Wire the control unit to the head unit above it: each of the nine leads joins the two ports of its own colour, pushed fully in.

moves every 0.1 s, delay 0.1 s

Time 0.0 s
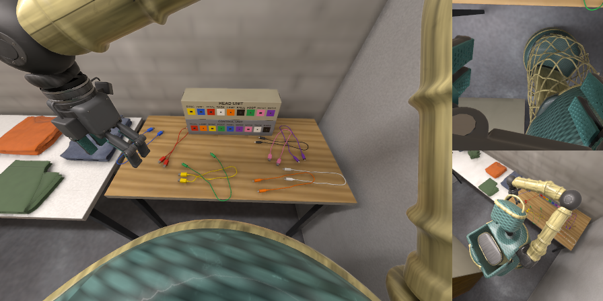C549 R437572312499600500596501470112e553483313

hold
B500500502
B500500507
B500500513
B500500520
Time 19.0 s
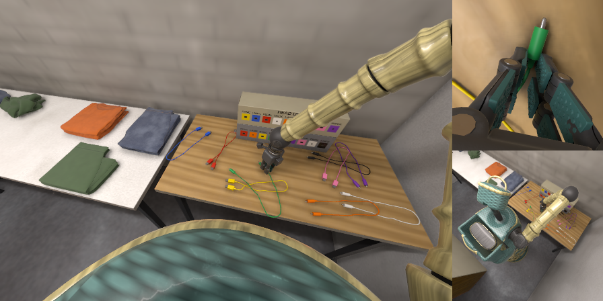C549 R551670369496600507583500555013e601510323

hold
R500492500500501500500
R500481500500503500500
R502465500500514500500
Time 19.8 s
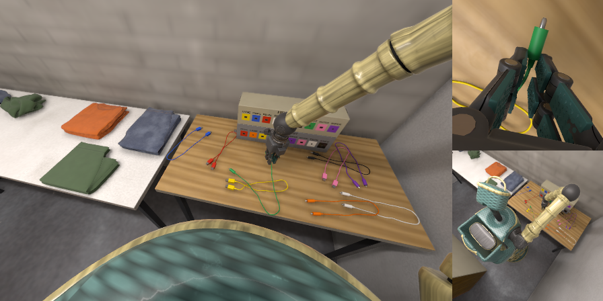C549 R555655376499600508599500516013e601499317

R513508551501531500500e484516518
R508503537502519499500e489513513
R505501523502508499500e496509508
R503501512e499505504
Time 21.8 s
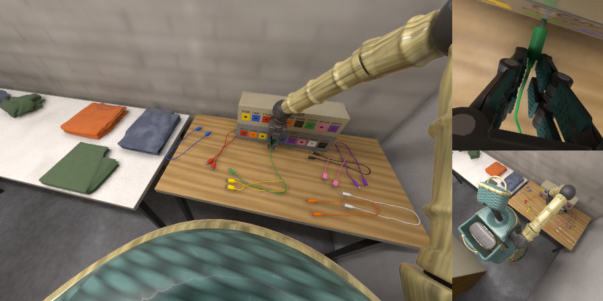C549 R561659401502600508597500476013e596511326

R501499507
R502500509
R502500511
R503500513
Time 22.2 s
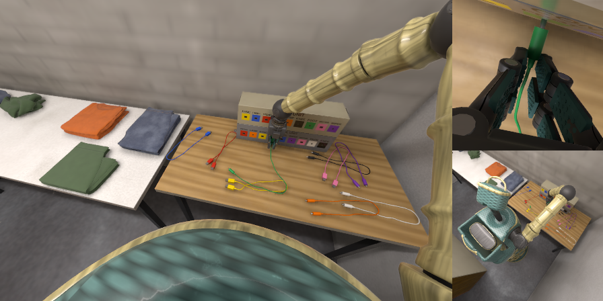C549 R562659402502600507597500477013e597512327

R503501513
R503499514
R504499516
R504499517
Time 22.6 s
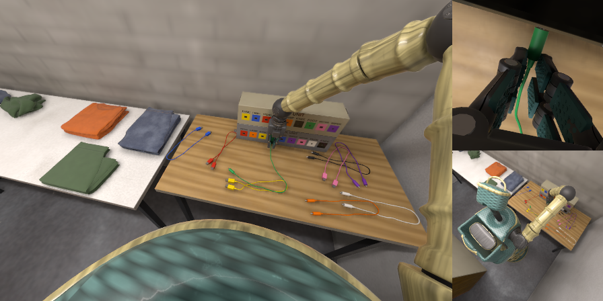C549 R562659404502600505597500477013e598514327

R500502502500500500500
hold
R500502500
hold
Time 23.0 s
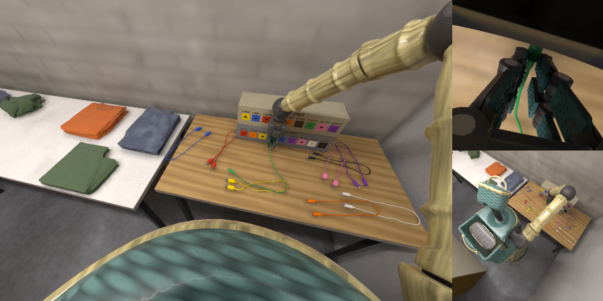C549 R562659403502600505597500476013e597513326

hold
hold
R500501503
R501501505
hold
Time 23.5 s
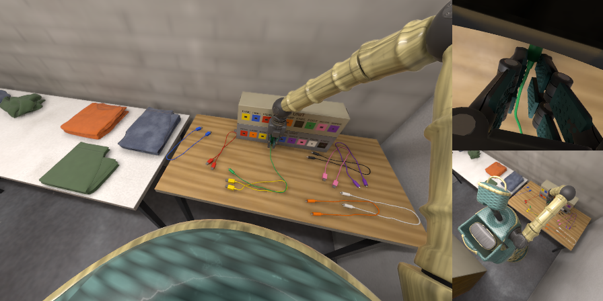C549 R562659403502600505597500476013e597514327

hold
R501502506
R502502508
R502502510
R503502513
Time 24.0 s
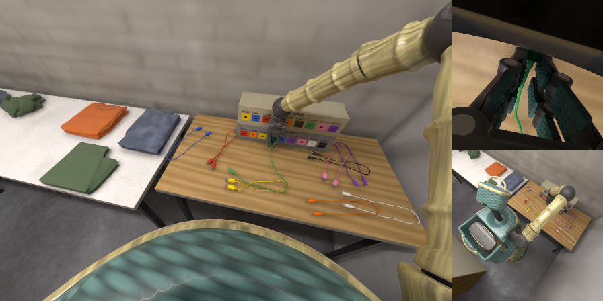C549 R562659404502600504597499477013e598514328

R503502515
R504502517
R504502519
R505501520
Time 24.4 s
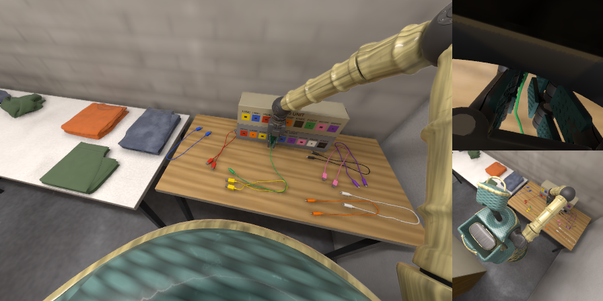C549 R562659405501600502597499476013e598516329

R500502502498500500500
R500502502497500500500
hold
hold
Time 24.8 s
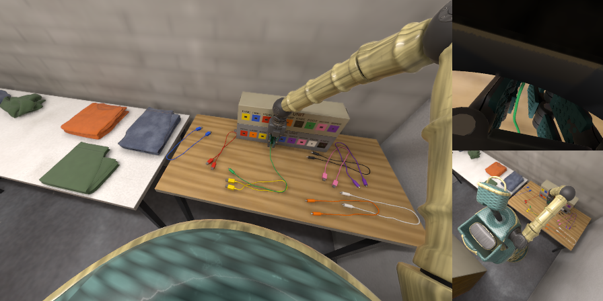C549 R562659405501600506597500477013e597514328

hold
hold
hold
R499502501497500500510
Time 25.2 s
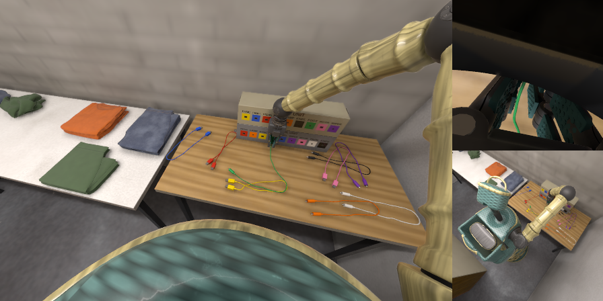C549 R562659405501600506597501476013e597514327

R499502500496500499509
R499502498
R499500497497499500500
R499499496497499500500
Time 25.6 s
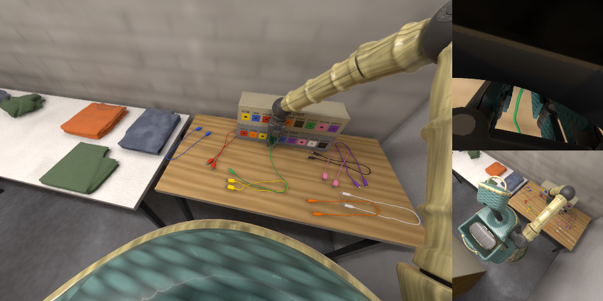C549 R562660405502600505597500476022e597515327

R500499496
R500499497
R500499499499500500500
hold
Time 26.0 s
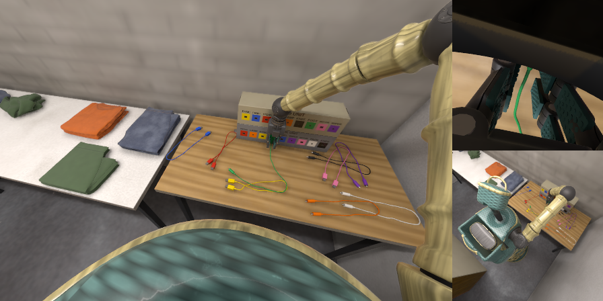C549 R562660403502600502597499477022e598515327

R500500500500500500478
hold
hold
hold
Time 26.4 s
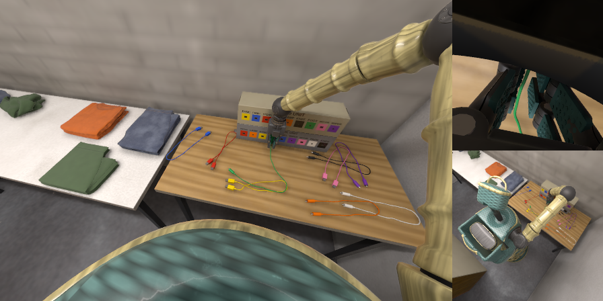C549 R562660403501600502597499477013e598515327

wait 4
R499499499
hold
hold
R500499503
R501499506
hold
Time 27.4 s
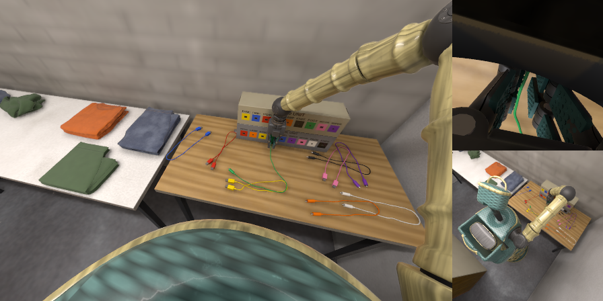C549 R562660403501600501597499477012e598515328

hold
R501500506
R502500508
R502500511
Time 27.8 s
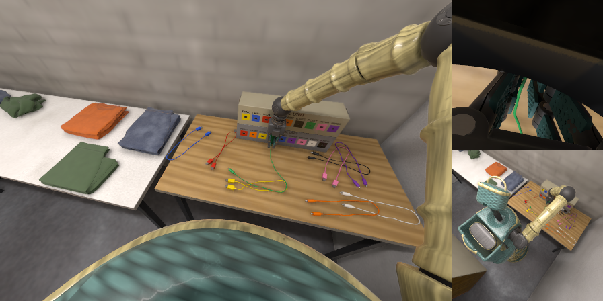C549 R562659404501600500597499477012e598516328

R503500513
R503500515
R504500518
R504500519
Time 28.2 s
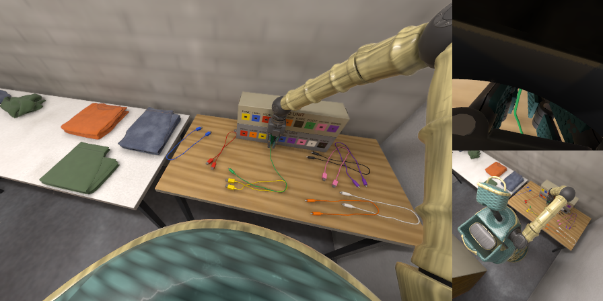C549 R562660405501600501597499477013e598517329

R504499520
R500502501498500500500
hold
R499503500496500500500
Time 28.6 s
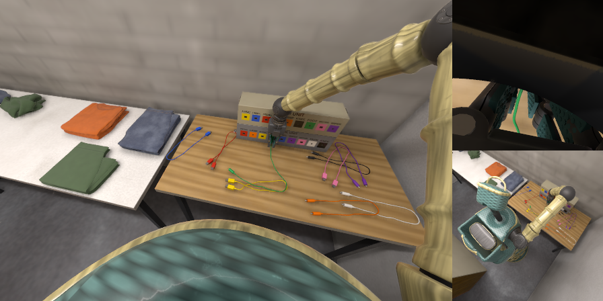C549 R562660406501600506597501478013e597515328

hold
R498503499493500500500
R498504499494500500500
hold
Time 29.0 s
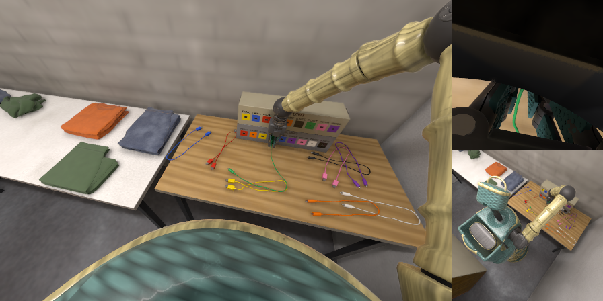C549 R562659405501600507597501478012e597514327

R498503499493500499500
R498503499493500500500
hold
hold
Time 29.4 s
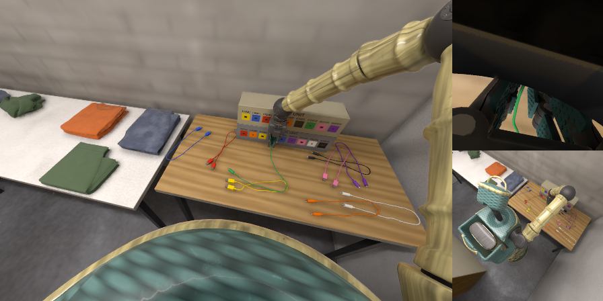C549 R562659405501600506597501478012e597514327

hold
hold
hold
hold
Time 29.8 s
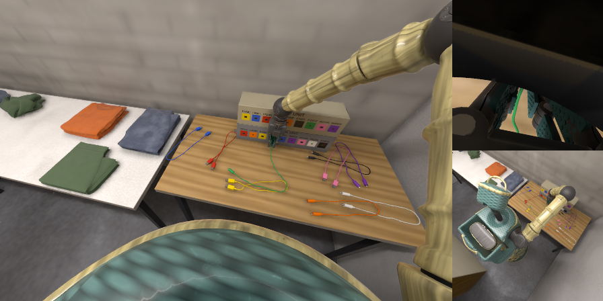C549 R562659405501600505597501477012e598515327

hold
hold
hold
hold
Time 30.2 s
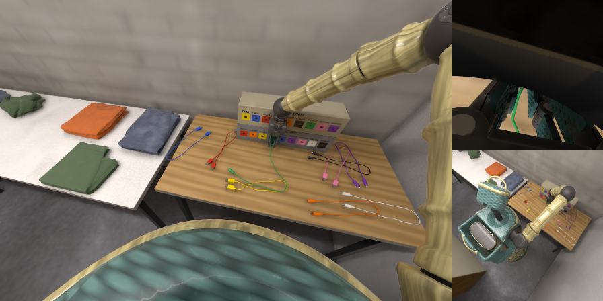C549 R562660405500600505597501477012e598515327

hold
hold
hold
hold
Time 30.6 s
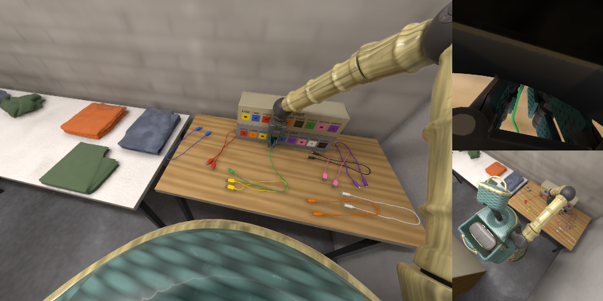C549 R562660405500600504597501478012e598515327

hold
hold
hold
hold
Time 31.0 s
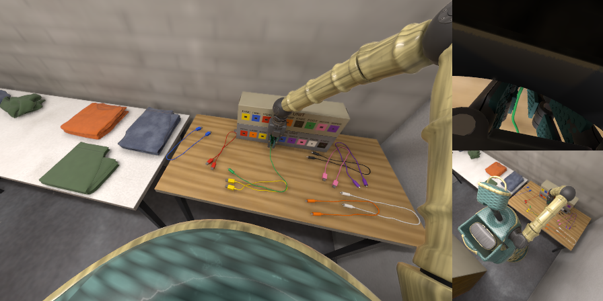C549 R562660405501600504597500478012e598515328

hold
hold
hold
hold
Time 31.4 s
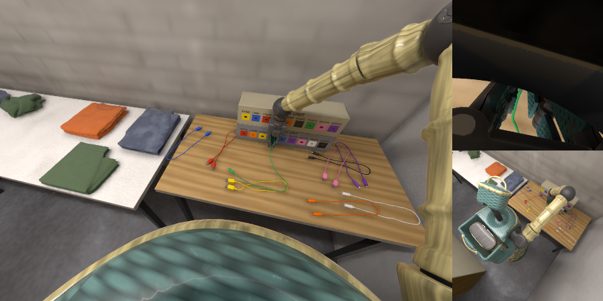C549 R562660405500600504597501477012e598515328

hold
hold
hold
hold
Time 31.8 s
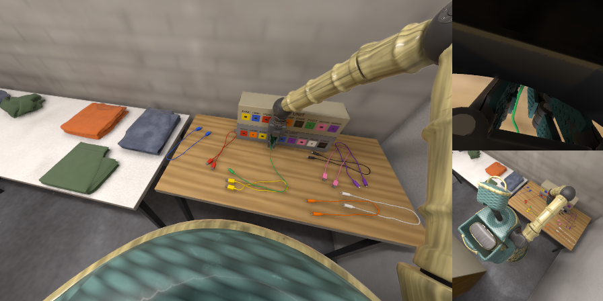C549 R562660405500600504597501477013e598515328

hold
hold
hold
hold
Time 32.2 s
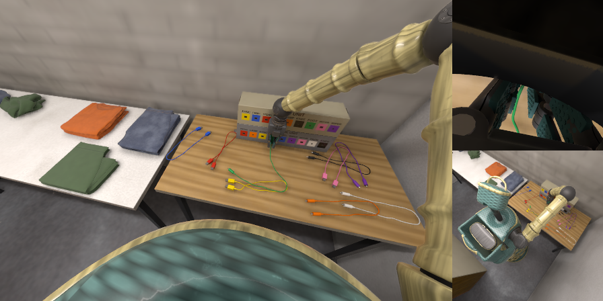C549 R562660405500600504597500477013e598515328

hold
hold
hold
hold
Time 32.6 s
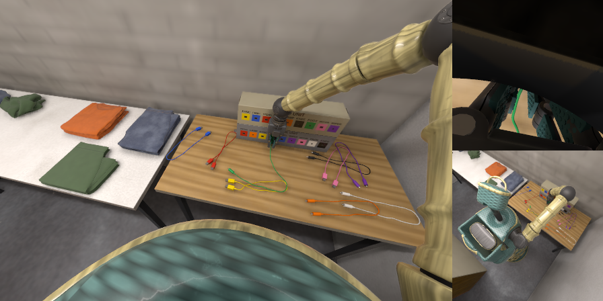C549 R562660405501600504597500478012e598515328

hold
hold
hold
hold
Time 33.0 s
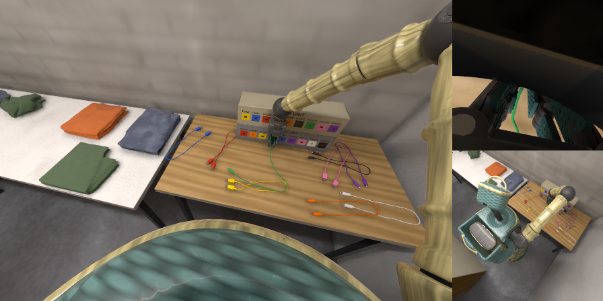C549 R562660405500600504597501477012e598515328

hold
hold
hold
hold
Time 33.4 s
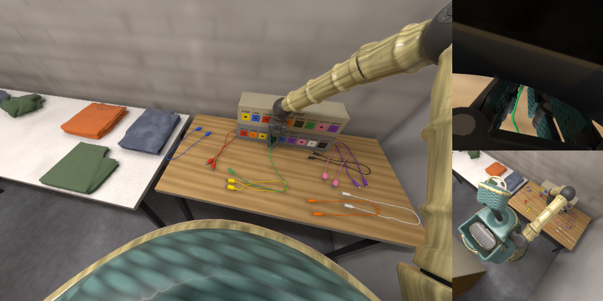C549 R562660405500600504597500477012e598515328

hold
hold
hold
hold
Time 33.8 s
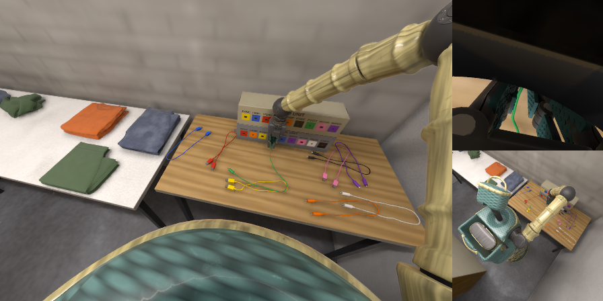C549 R562660405500600503597500477012e598515328

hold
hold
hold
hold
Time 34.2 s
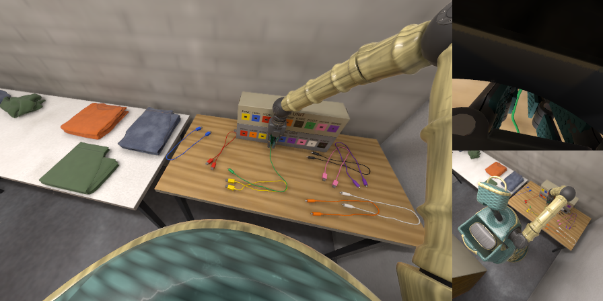C549 R562660405500600504597501477012e598516328

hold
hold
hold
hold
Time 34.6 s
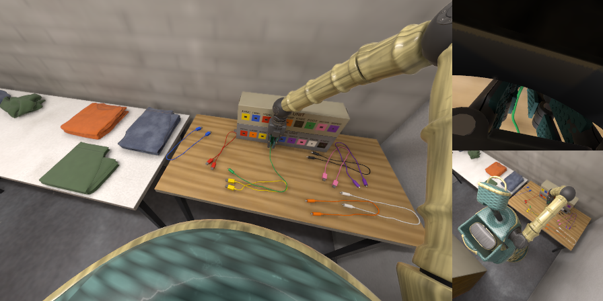C549 R562660405500600503597501477012e598516328

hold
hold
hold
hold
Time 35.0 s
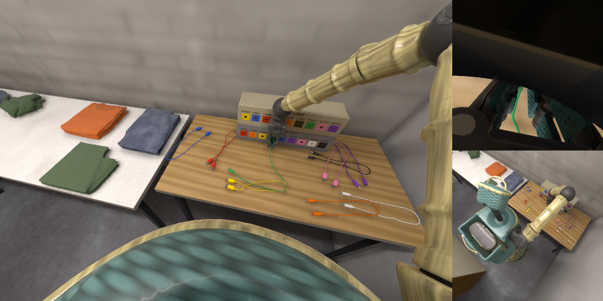C549 R562660404500600503597500477012e598516328

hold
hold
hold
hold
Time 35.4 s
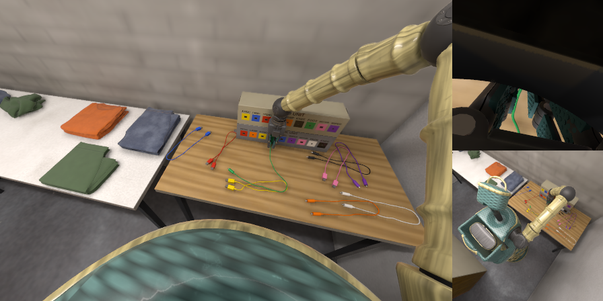C549 R562660404500600503597500477012e598516328

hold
R500499504500500499500
R501498506501500499500
R501497508502499499500
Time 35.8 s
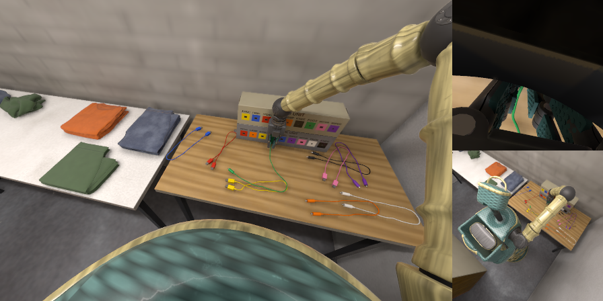C549 R562660404501600503597500477012e597516328

R502496509502499499500
R501496509502500499500
hold
hold
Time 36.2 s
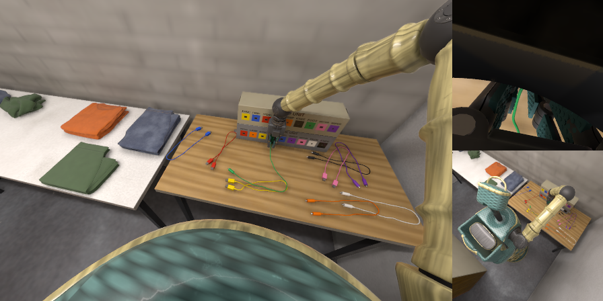C549 R562660405501600505597500477013e596515328

hold
R501497505
R500498503500500499510
R500499501500500499509
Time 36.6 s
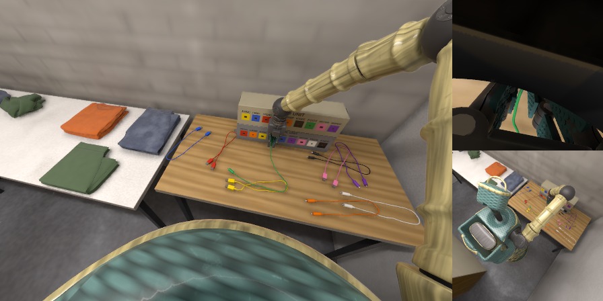C549 R562660405501600506597500477013e596514328

R499499500
R499498495497499500500
R499497491
R500497488497499500500
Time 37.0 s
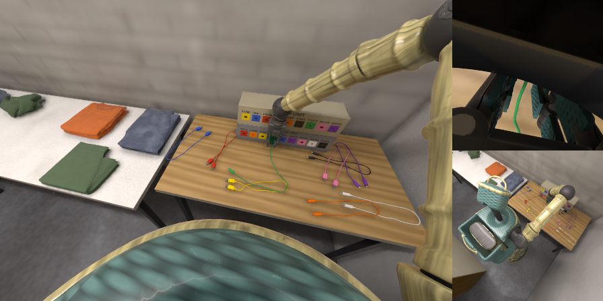C549 R562659404501600505598500478022e596513327

R500496489497499500500
R500497494
hold
R500500499
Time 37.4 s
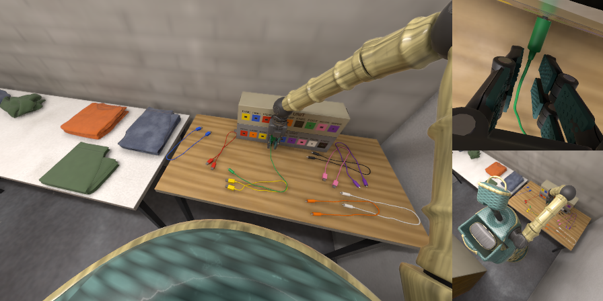C549 R562658401501600503598500479022e597512326

R500500499500500500487
hold
hold
hold
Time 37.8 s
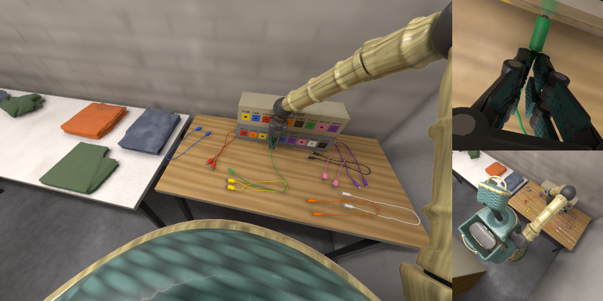C549 R562658401501600502598500479008e597512326

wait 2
R500500501
R500500504
R501500506
R501500507
R502500508e504505501
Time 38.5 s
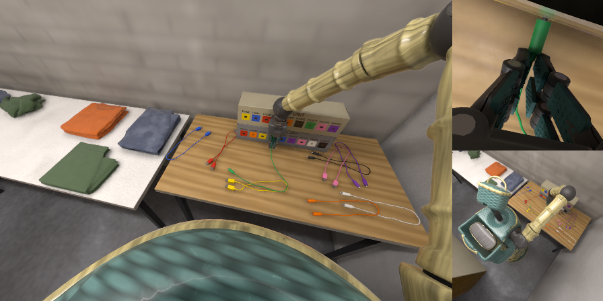C549 R562658401501600502598499479008e598513326

R502500511
R503499513
R503499515
R504499516
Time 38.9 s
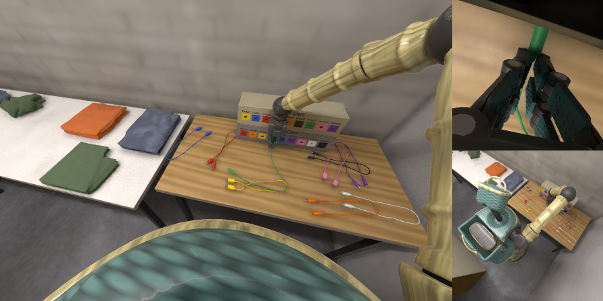C549 R562658402501600500598499479008e599515327

R504500517
R500502502500500500500
hold
hold
